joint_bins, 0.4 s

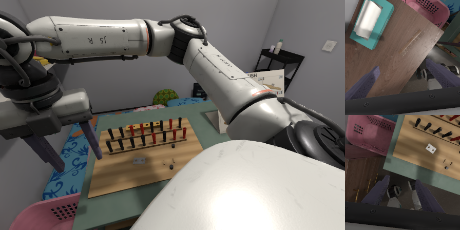R joints 108 32 -90 104 -73 96 -78, 419 -112 1024, 0 1 -100, -50 -87 -1, 71. L joints -43 130 43 83 119 -88 20, 491 385 1043, 0 0 -100, 0 -100 0, 128. Torso joints 336. Base. Head -55 38. Camera 119 -71 1318, 45 -65 -62, -82 -57 0

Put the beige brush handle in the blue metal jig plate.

124 174 105 110 111 121 171 92 128 128 128 128 128 128 128 255 128 128 128 128 128 128
